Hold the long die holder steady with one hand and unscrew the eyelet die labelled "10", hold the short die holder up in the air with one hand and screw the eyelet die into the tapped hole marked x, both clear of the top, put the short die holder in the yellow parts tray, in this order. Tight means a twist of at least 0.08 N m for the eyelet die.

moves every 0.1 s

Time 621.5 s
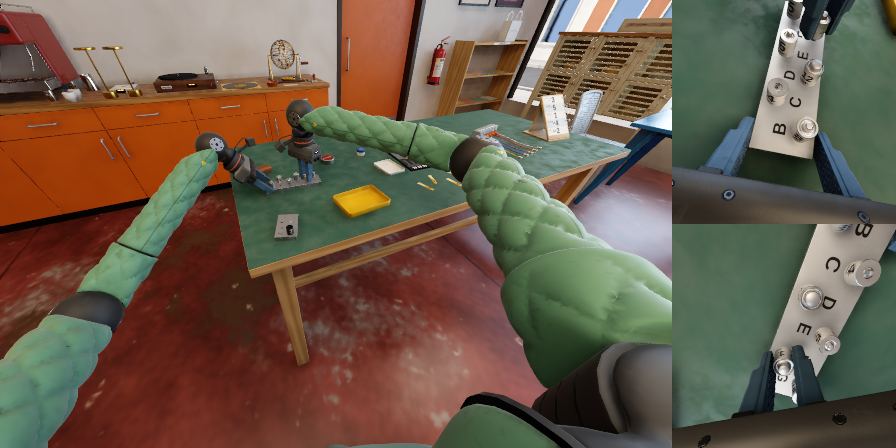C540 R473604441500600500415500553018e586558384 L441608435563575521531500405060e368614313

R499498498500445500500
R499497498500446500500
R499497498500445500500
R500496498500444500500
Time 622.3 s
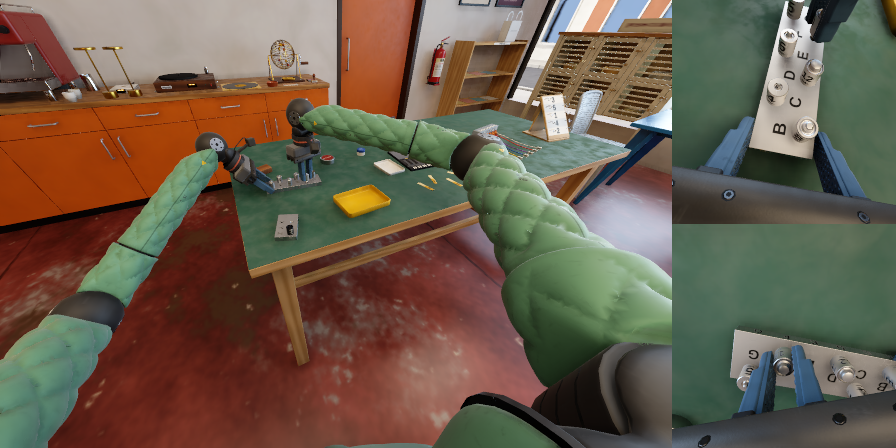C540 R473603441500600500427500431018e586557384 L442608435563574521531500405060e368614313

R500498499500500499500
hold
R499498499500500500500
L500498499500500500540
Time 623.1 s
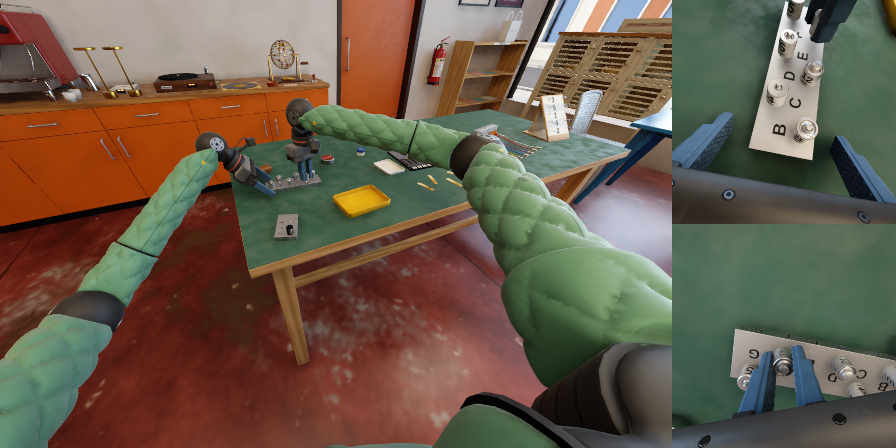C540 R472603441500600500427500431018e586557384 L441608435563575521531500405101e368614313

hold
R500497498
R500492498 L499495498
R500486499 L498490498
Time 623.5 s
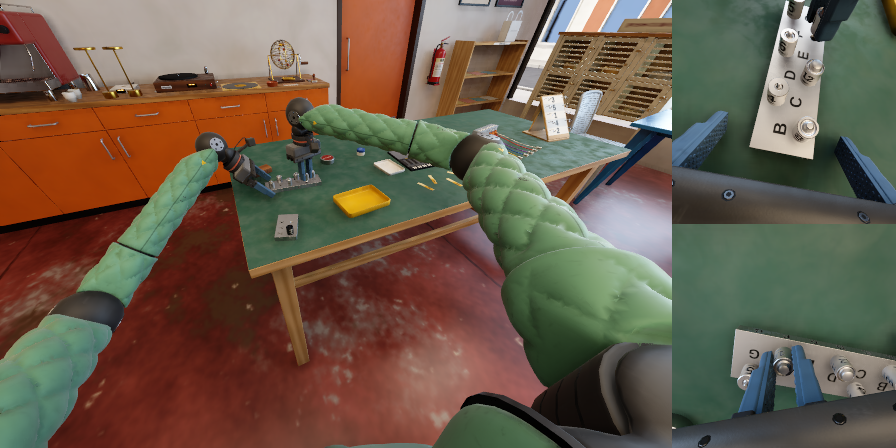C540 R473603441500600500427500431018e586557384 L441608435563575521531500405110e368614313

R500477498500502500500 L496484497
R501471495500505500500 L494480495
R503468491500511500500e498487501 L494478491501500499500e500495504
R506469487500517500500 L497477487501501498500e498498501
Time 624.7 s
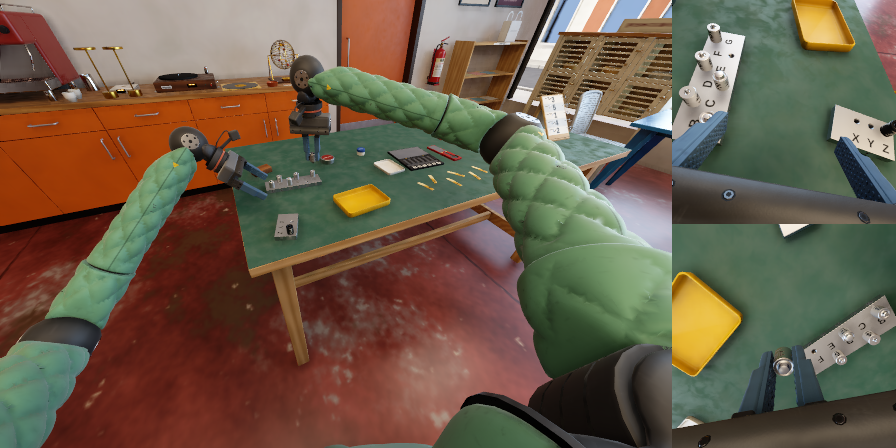C540 R482576423500600500401500517018e599545381 L446592408574565514520499402110e359620302

R510482477500531500500 L513499460501505494500
R510483478499531500500 L513498460501505494500
R510483478499530500500 L513499463501505494500
R510483479500529500500 L512499466501505494500
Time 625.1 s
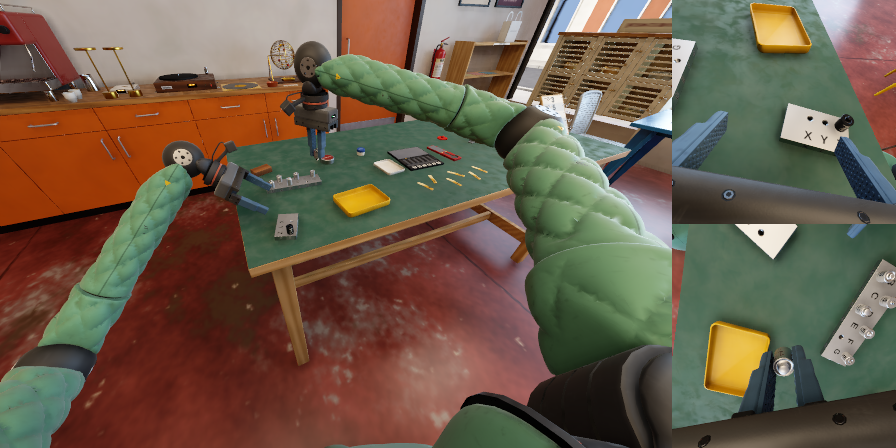C540 R486569414500600500419500559018e605541378 L451592392580559510513500401110e358629293

R509485481500527499500 L510499470500505495500
R507488483499522500500 L507499477500504496500
R505491488500516500500 L505499484
R504493492500511500500 L503499488500501498500
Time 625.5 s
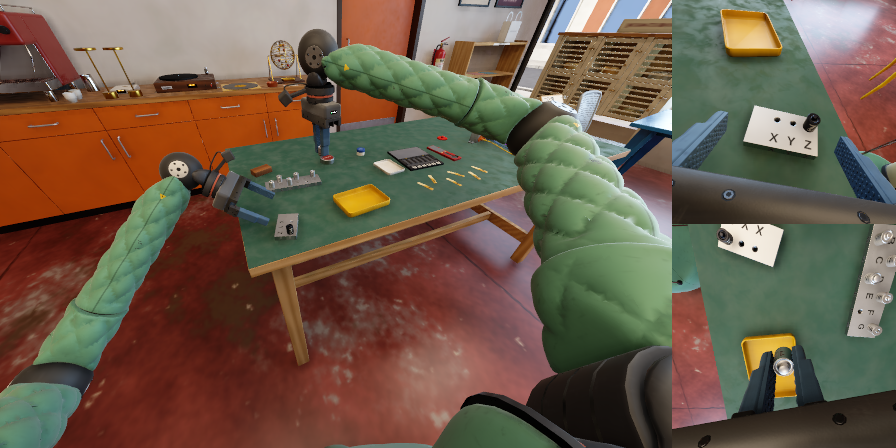C540 R490564407500600500443500582018e608539377 L455592382584554506508500400110e357633288

L501498494500501499500
hold
R499498499 L500498499
hold
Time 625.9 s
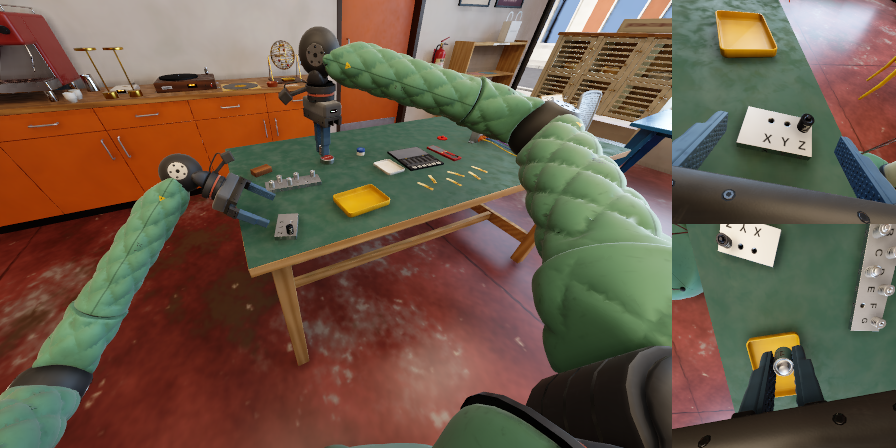C540 R490563407500600500447500585018e609538376 L455592380585553506507500400110e357634287

hold
L501501499
L503504499
L505508500
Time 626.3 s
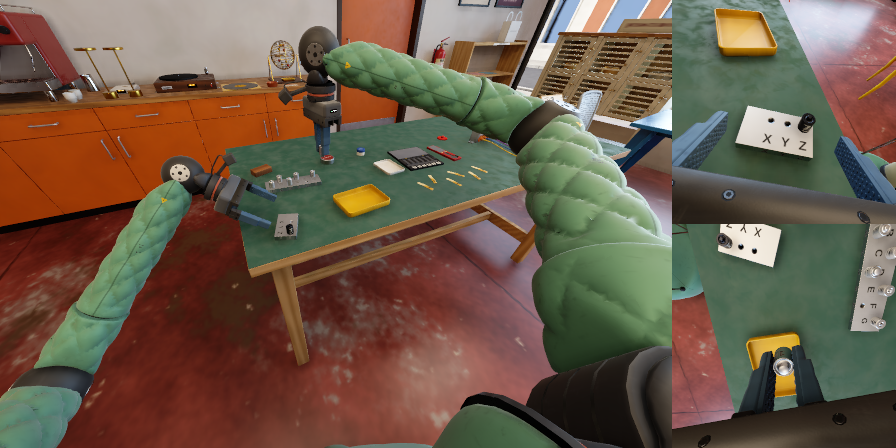C540 R490563407500600500447500585018e609538376 L456594381585553506507500400110e358635287

L507512500e509510499
L508515500
L509518500
L508517500
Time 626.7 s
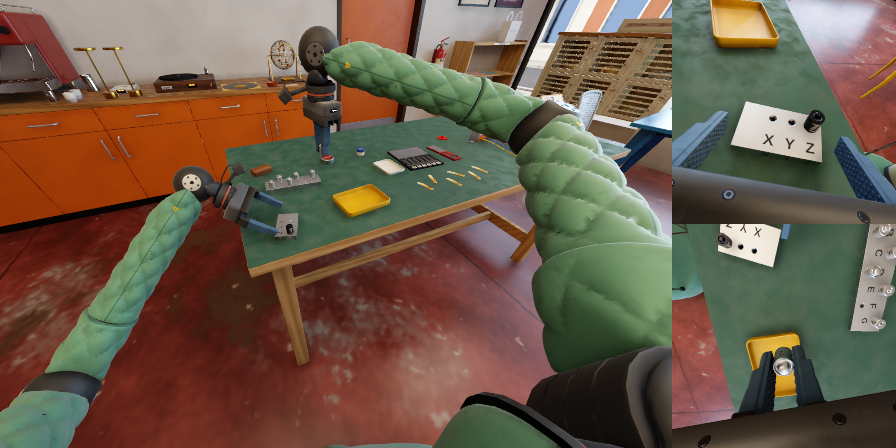C540 R490563407500600500447500585018e609538376 L460601381585553505507500400110e360638286

L507516499
L505512499
L504509499
L502505499
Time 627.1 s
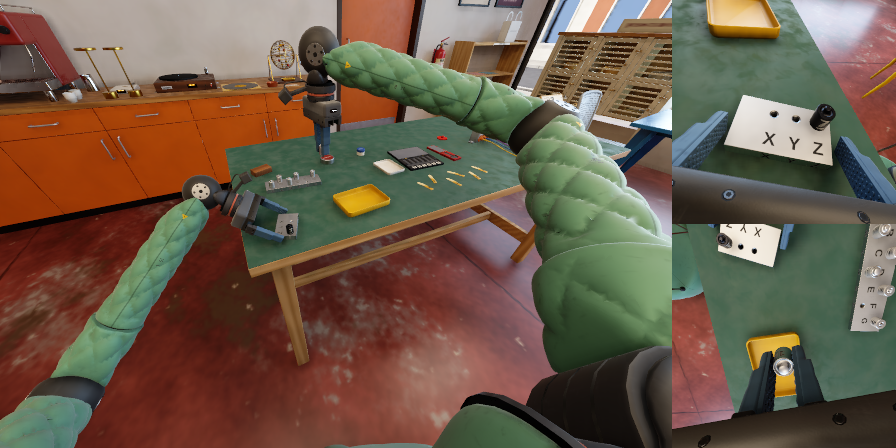C540 R490563407500600500447500585018e609538376 L462607381585553505507500400110e362641284

L501502499
hold
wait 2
L499499499501500500460
L499499499501500500460
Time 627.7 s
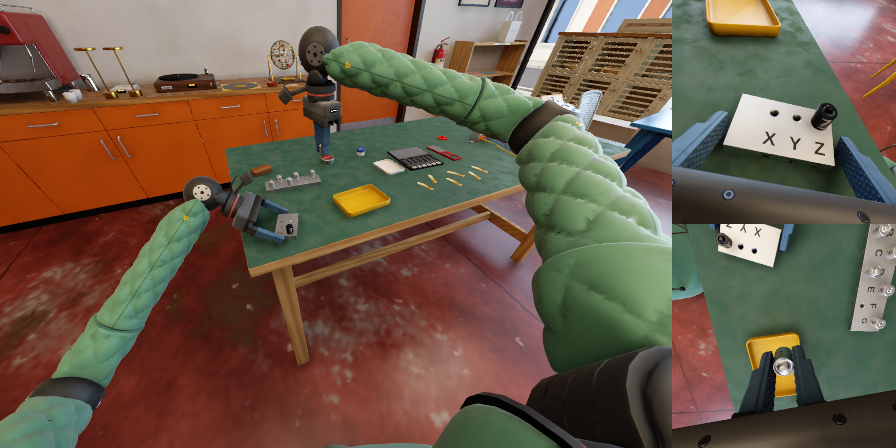C540 R490563407500600500447500585018e609538376 L462607381584553506507500400110e362641284

L500498499500500500460
L500498499500500500460
L500498499500500499490
L500498499500500500490
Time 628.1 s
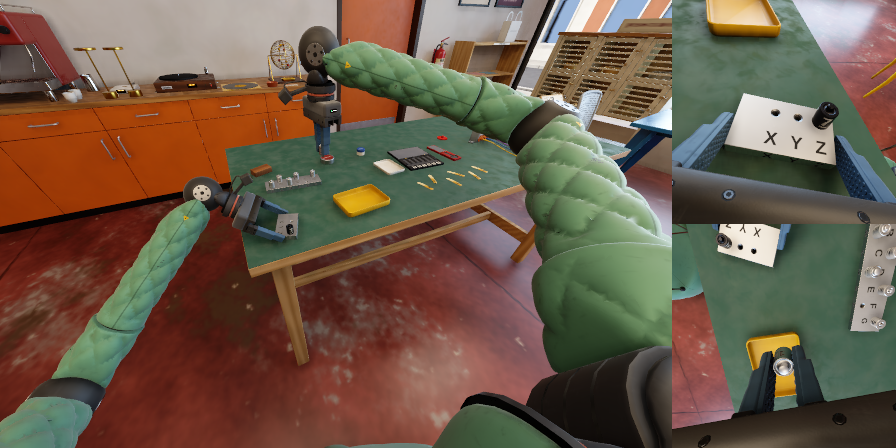C540 R490563407500600500447500585018e609538376 L462607381585553506507500400100e362641284

L500496499500500500490
L500492499
L499486499
L500479499500499499500
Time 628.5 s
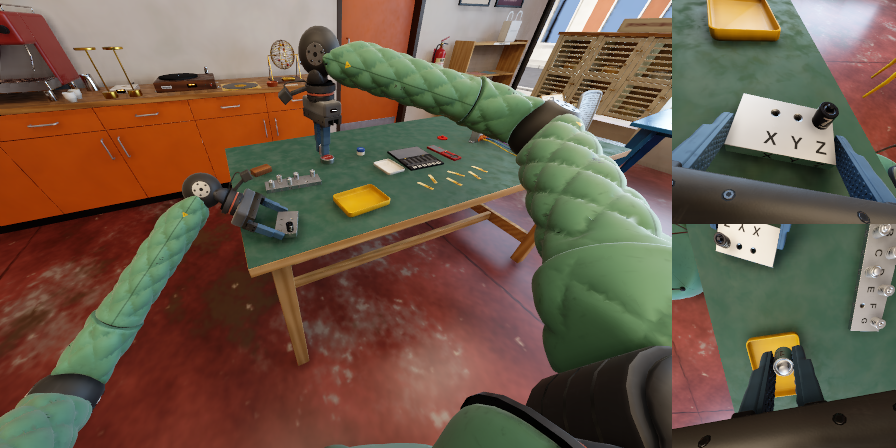C540 R490563406500600500447500585018e609538376 L463604381584554506507500400100e362640285

L501474499500496499500
L503472500500491498500e503497506
L506476502501486498500e504501503
Re496500502 L509481504501482499500e503502501
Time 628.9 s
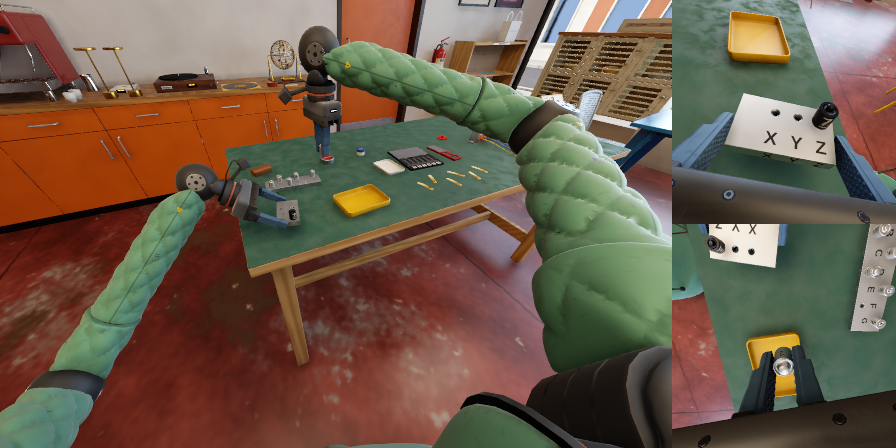C540 R490563406500600500447500585018e609538376 L465595382583553520523500403100e362638287

R498499497 L511483505500477499500e504502501
R496499495 L511485505500475499500e506504501
R492501493 L511487504500474499500e510506504
R489501490 L511487504500474499500e515506508
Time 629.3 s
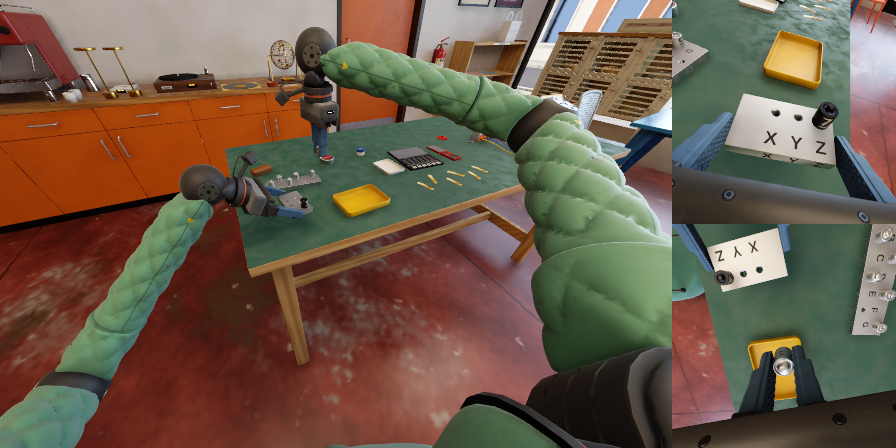C540 R488564405500600500446500584018e608537377 L470590385569553548557500418100e364639288

R485503487 L510486505500475499500e519506512
R482504484 L510486504501475500500e524506515
R480505482 L510487503501475500500e526506517
R481506482 L509487502501476499500
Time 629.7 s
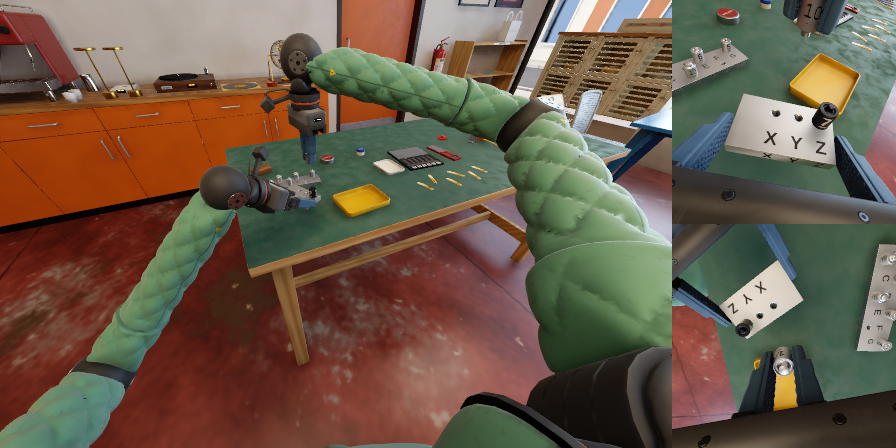C540 R480566398500600500447500585018e603538379 L474586388546553571584500445100e373641294

R484508485 L508488501501480499500
R487508489 L505491501500485499500
R491507491 L503494500500490500500
R495507494 L502495499501495500500
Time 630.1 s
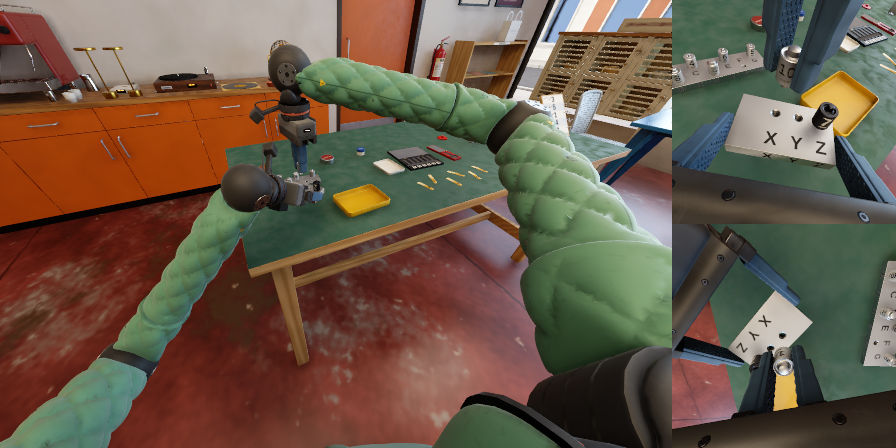C540 R476571394500600500447500585018e598539380 L476583388531554578593500463100e381641301

R497505497
R498503498
R499501498
hold
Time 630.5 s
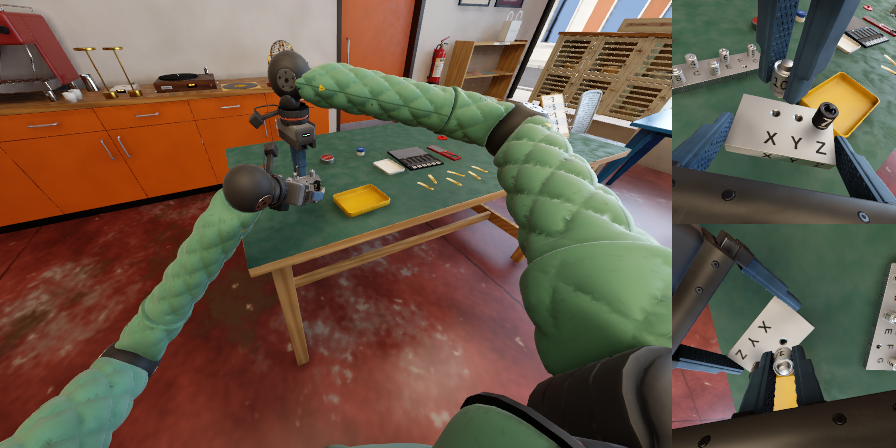C540 R475573394500600500447500585018e598540381 L476583389531553579593500463100e382641301

R500499499
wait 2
R499499498
R499501498
R500505499
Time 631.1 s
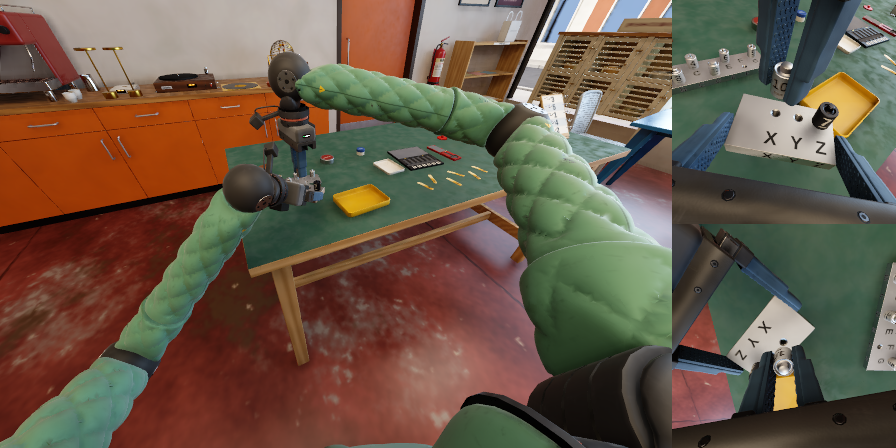C540 R475573394500600500447500584018e598541381 L476583389531553579593500463100e382641301

R500507499
R500507498
R500506498
R500505498
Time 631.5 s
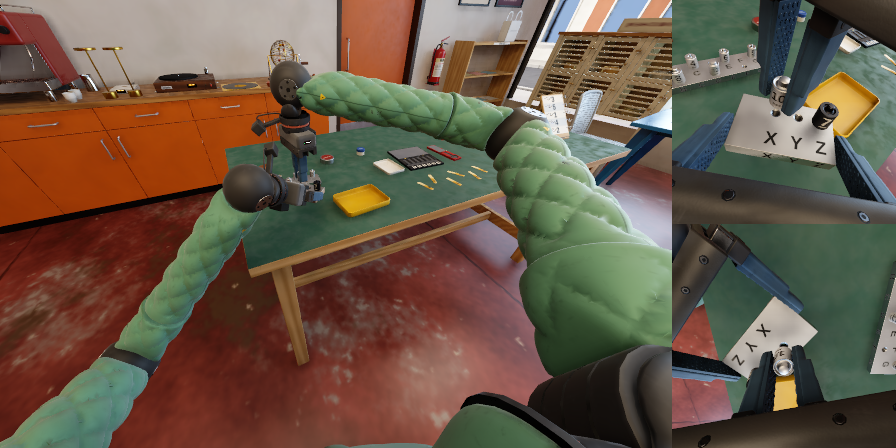C540 R476577394500600500447500585018e599543381 L476583389531553579593500463100e382641301

R499503499
R499501499
hold
hold
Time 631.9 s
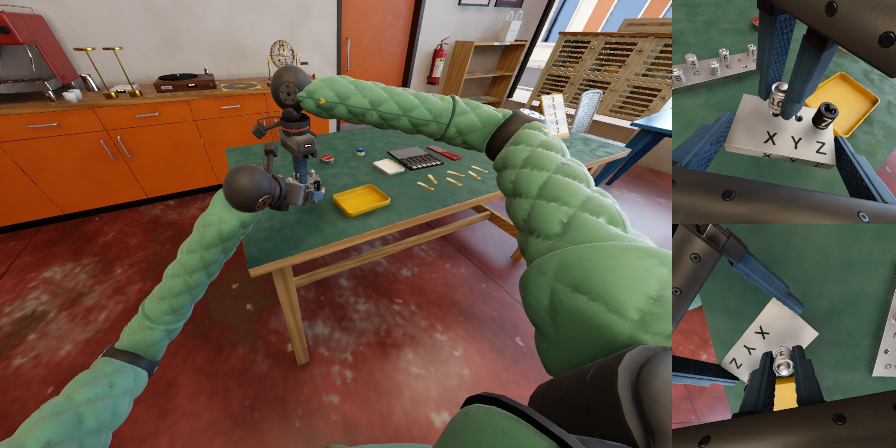C540 R475578394500600500447500585018e599543381 L476583389531553579593500463100e382641301

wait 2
R499498498
R499499498
R500500498
R500501498
R499501498
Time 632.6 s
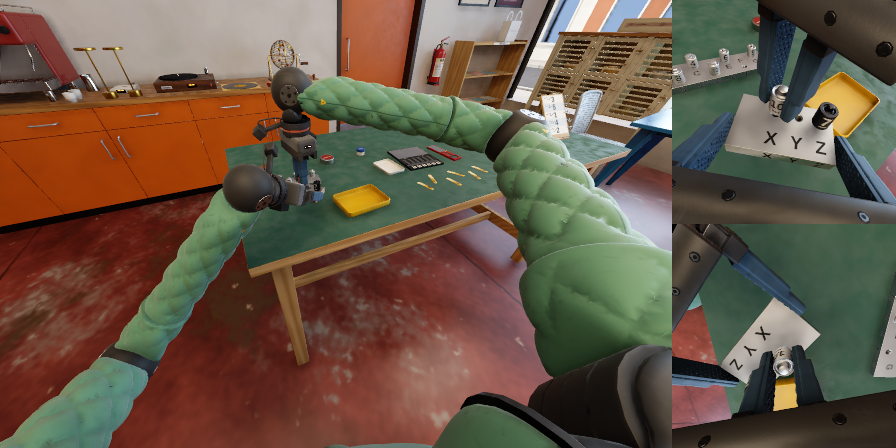C540 R476579394500600500447500585018e599544381 L476583388531554578593500463100e382641301

hold
hold
hold
hold
R500498499500523500500e497499501
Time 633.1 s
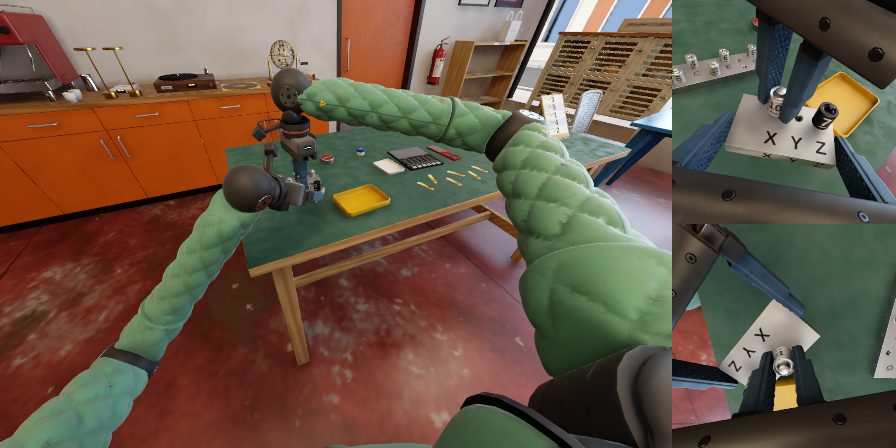C540 R475579394500600500447500585018e599544381 L476583388531553579593500463100e382641301

R500498499500546500500
R500498498500554500500
R500499498500555500500e498497500
R499498499500555500500 L499496499
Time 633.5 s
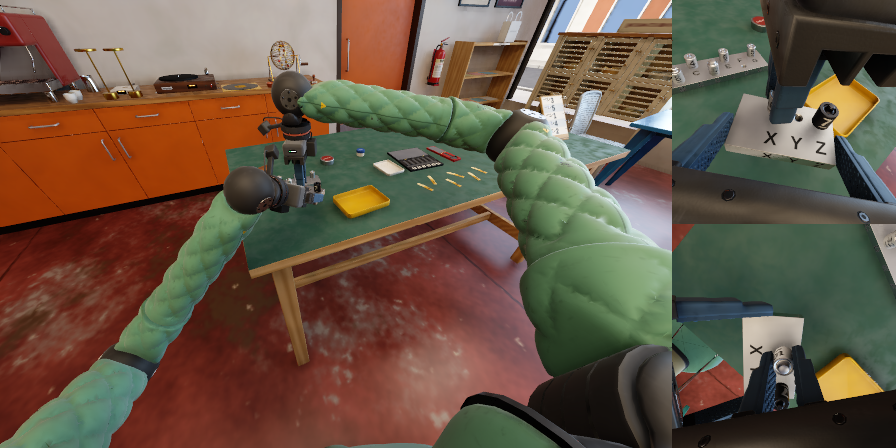C540 R476580394500600500517500599018e599542380 L476584389531554578593500463100e382642301

R499497499500555500500
R499497498500554500500
R500498498500554500500e499496500
R500499498500554500500
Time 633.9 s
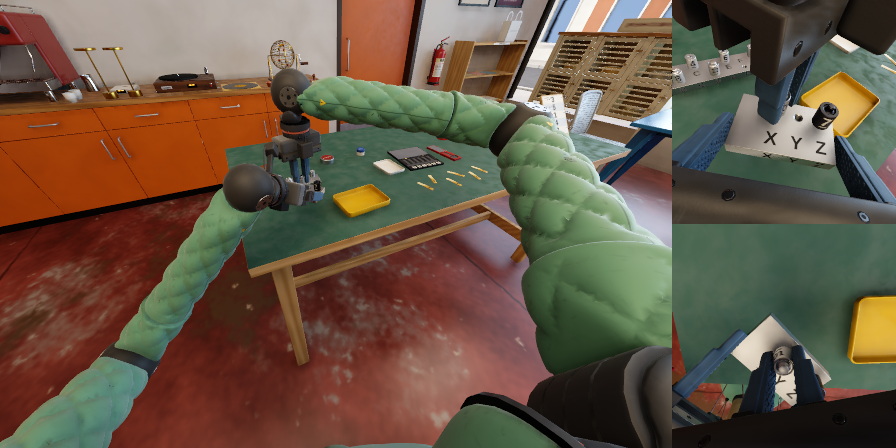C540 R475580394500600500583500555018e599539380 L476583389531554578593500463100e382641301

R500498498500555500500
R499498499500555500500
R499498499500555500500e499495500
R499498499500554500500
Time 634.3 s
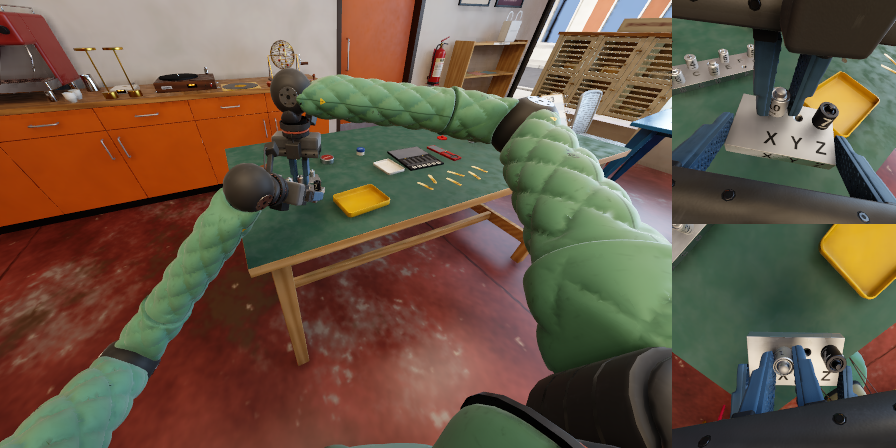C540 R475580394500600500597500477018e600536380 L476583389531554578593500463100e382641301

R500496498500554500500
R500496498500554500500
R500496499500551500500 L499497498501499499500
R500496499500533500500
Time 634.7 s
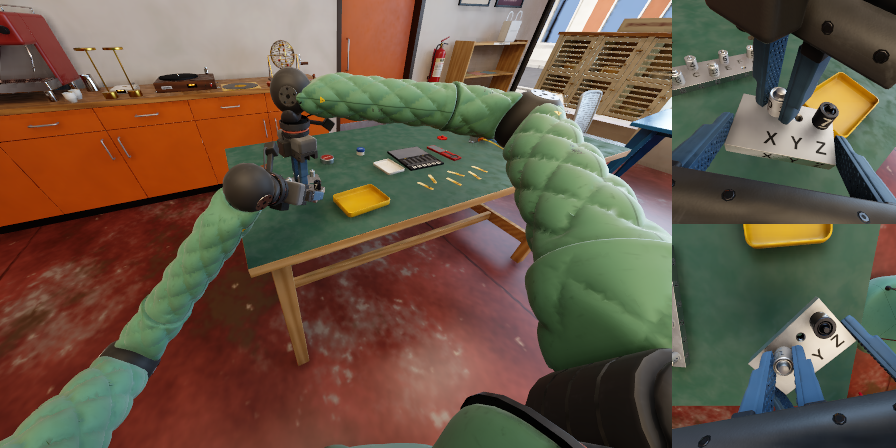C540 R475579394500600500553500415018e600534379 L477583389531553579593500463100e382641302

hold
hold
hold
R500498499500499500510
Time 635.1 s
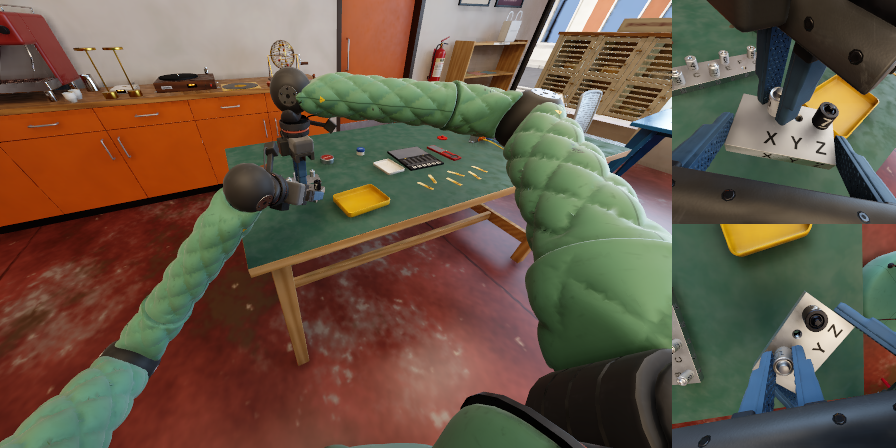C540 R475579394500600500543500410018e600534379 L477583389531553579593500463100e382641302

R500499499500495500507
R500499498500477500500e499503501
R499498498500458500500
R499497498500448500500
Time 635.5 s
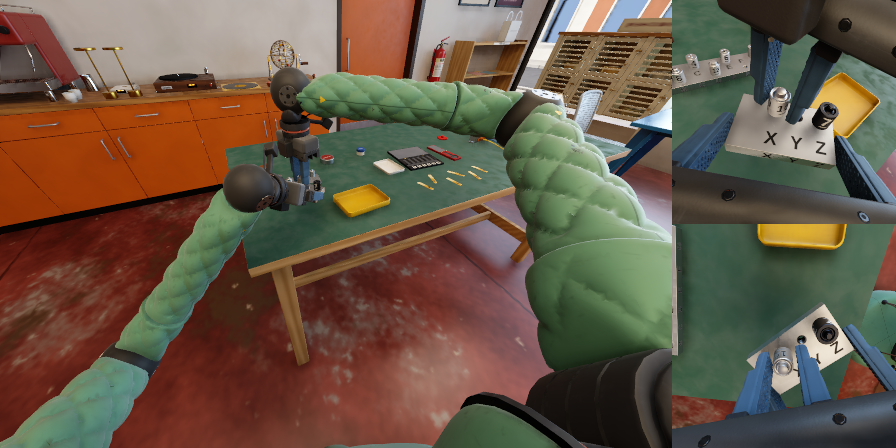C540 R475579394500600500577500436025e600534379 L476583389531553579593500464100e382641301

R499498499500446500500
R500499499500446500500
R500499499500445500500e497508502
R499498498500446500500
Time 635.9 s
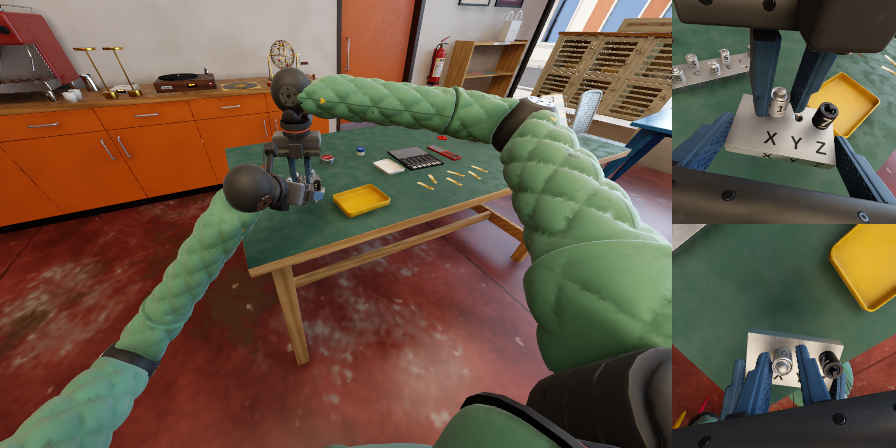C540 R476579394500600500599500512025e600537380 L476583389531553579593500464100e382641301

R499498498501445500500
R499499498501446500500
R500499499500445500500e496509502
R499498499500445500500
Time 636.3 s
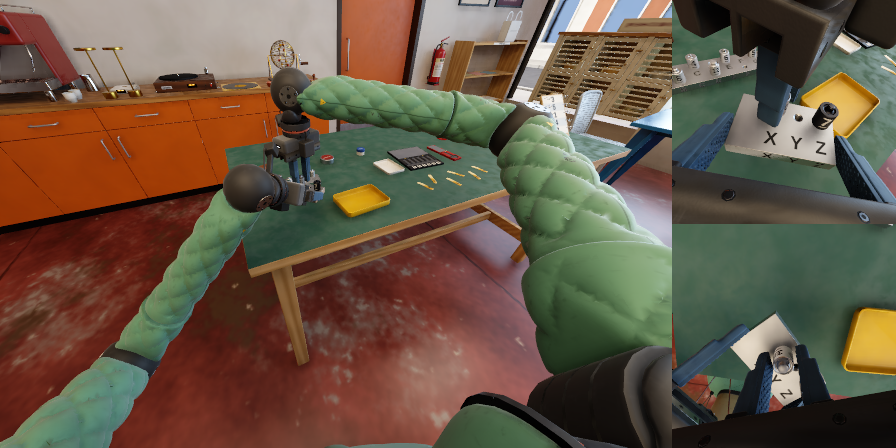C540 R475579394500600500560500580025e599540380 L476583389531553579593500464100e382641301

R499498499500445500500
R499498498500446500500e496508502
R500499498500446500500
R500499498500445500500
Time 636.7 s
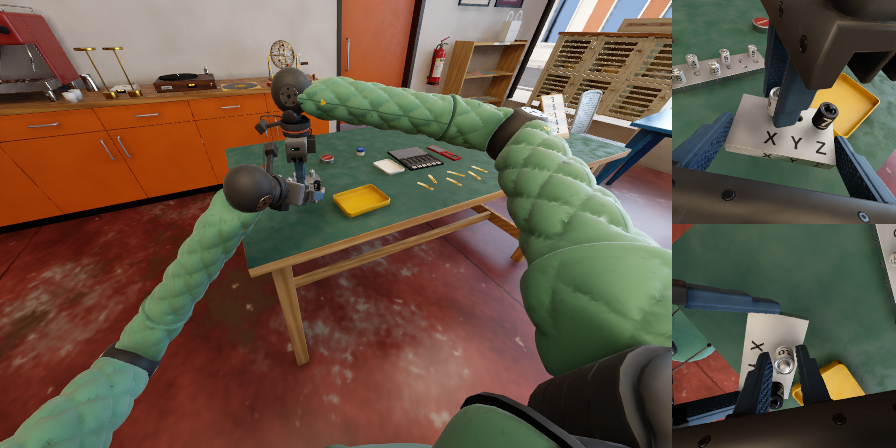C540 R475579394500600500483500599025e599542380 L476583389531553579593500464100e382641301

R499499499500449499500e496506502
R499499499500468499500
R499499499500489500500
hold
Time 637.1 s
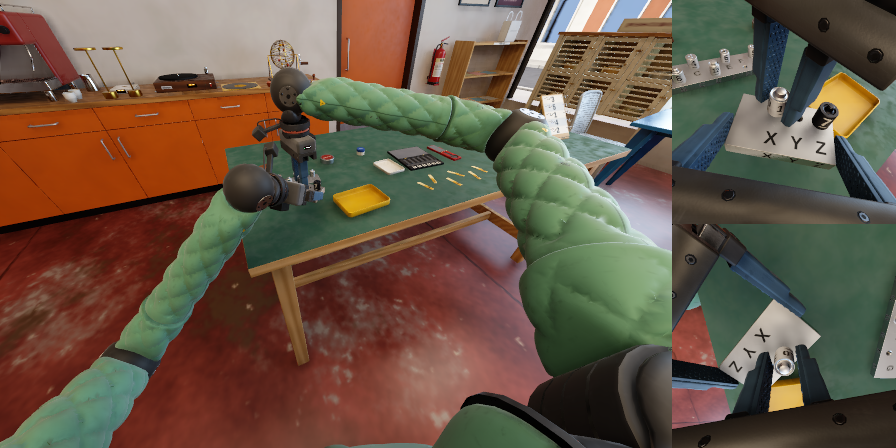C540 R475579394500600500446500584025e599543381 L476583389531553579593500464100e382641301

hold
R500498498501501500475
hold
R499498498500500500500
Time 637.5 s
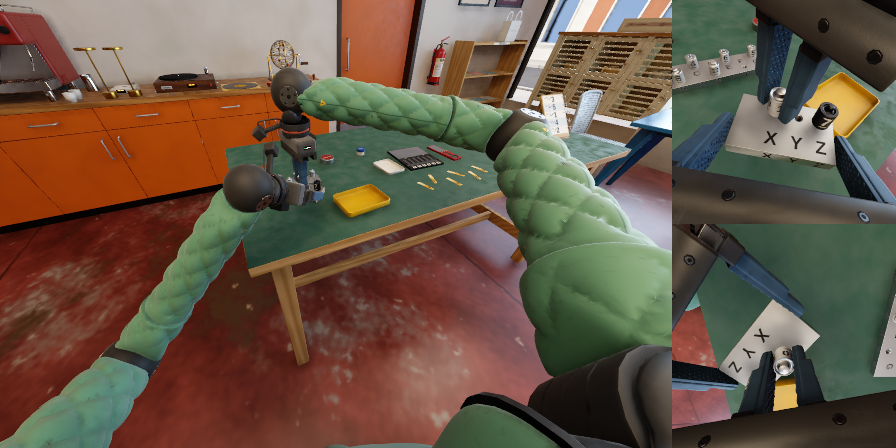C540 R475579394500600500447500585018e599543381 L476583388531553579593500463100e382641301

hold
R500499499500503500500 L499497499
R500499499500522500500
R500499498500543500500
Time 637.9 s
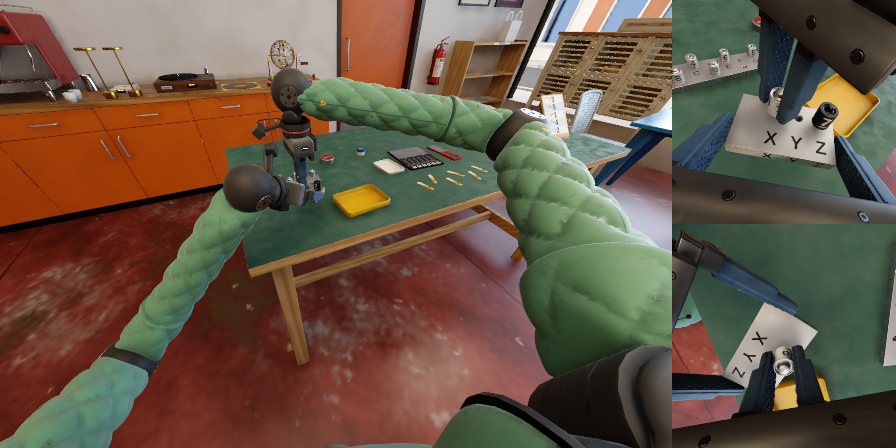C540 R475580394500600500467500594018e599543380 L476583389531554579593500463100e382641301

R499498498500552500500
R499498498500555500500e497497501
R499498498500554500500
R500498498500554500500
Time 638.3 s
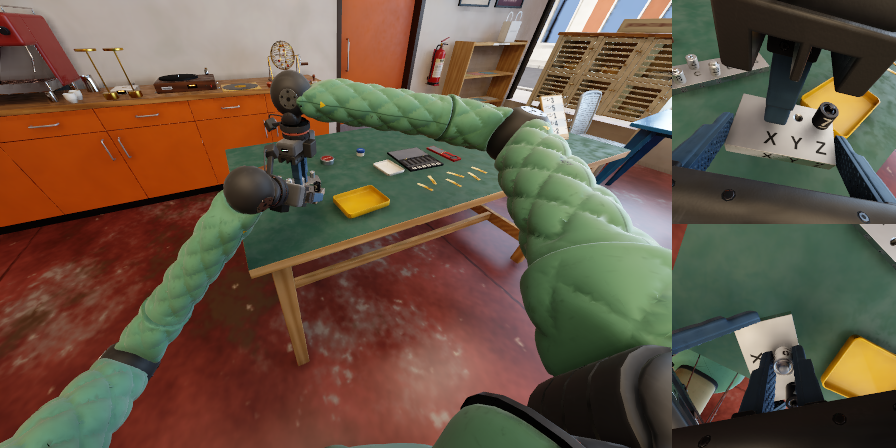C540 R475581394500600500546500589018e599542381 L476584389531553579593500463100e382642301

R500499498500555500500e499498500
R500498499500554500500
R499498499500554501500
R499498499500554501500e499496500
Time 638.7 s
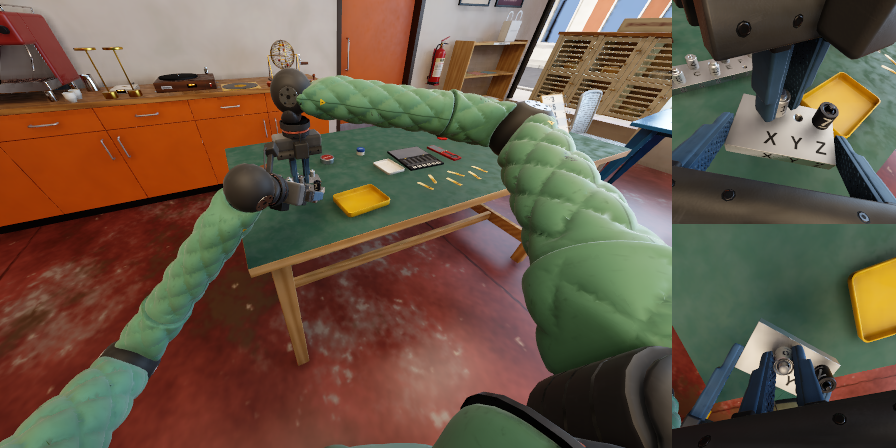C540 R475580394500600500596500528018e599539380 L476583389531554579593500463100e382641301

R500498498500555500500
R500498498500554500500
R499499498500553500500
R500499499500555500500e498496500
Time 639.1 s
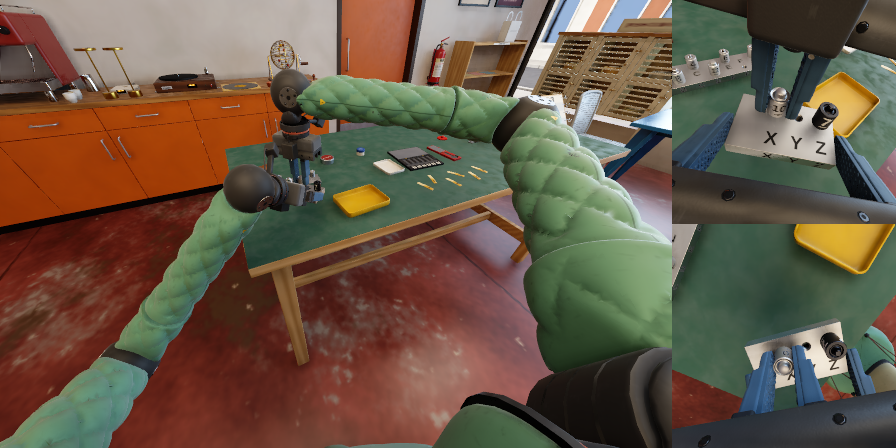C540 R475580394500600500591500459018e600537380 L476584389531553579593500463100e382641301

R500498499500556500500
R500498499501551500500
R500498498501533500500
R500498498500512500500
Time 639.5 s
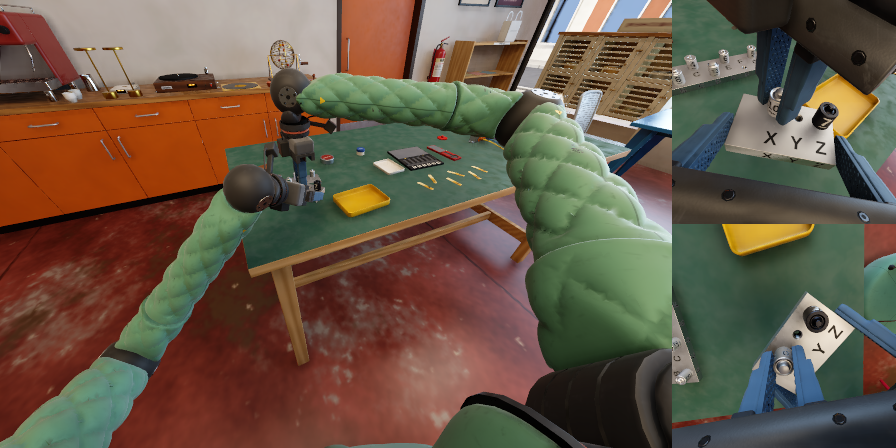C540 R475580394500600500543500410018e600534379 L477583389531553579593500463100e382641301

hold
hold
R500499499500499500510
R499500499500495500507
R499499498500477500500
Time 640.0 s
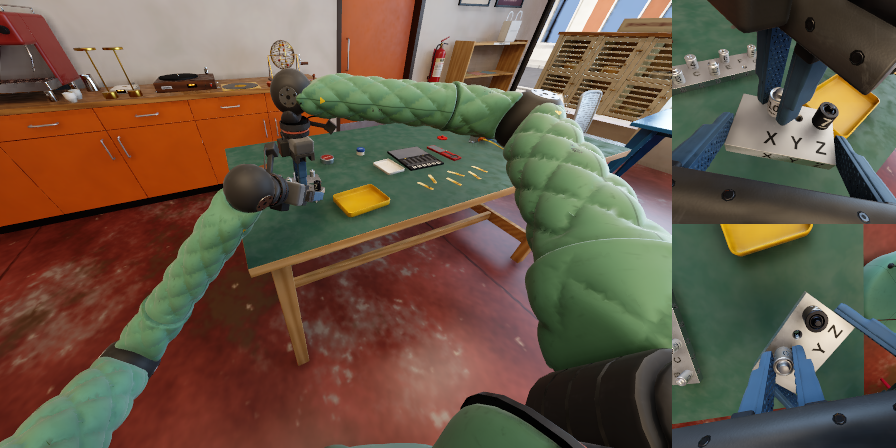C540 R475580394500600500545500411025e600534379 L476583389531553579593500463100e382641301

R500498498500457500500e497507502
R500498499500448500500
R499498499501447500500
R499498498501445500500
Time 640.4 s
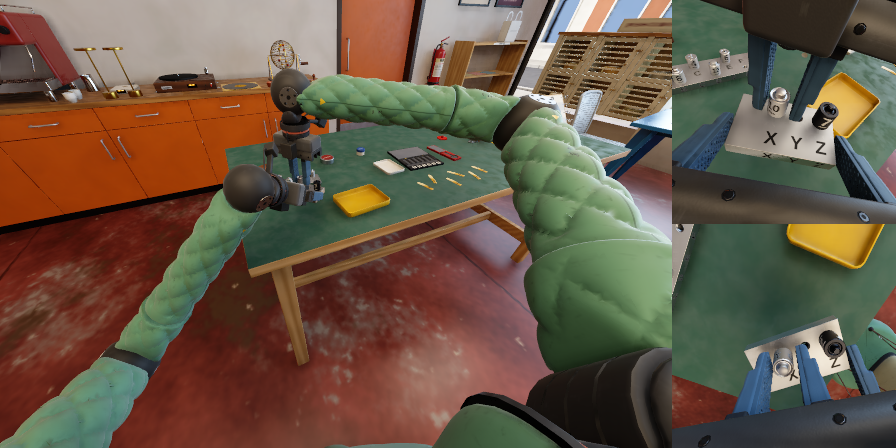C540 R475580394500600500592500461025e600537380 L476583389531553579593500464100e382642301

R499498498500445500500e497507502
R499498499500446500500
R499498499500446500500
R500499498500446500500
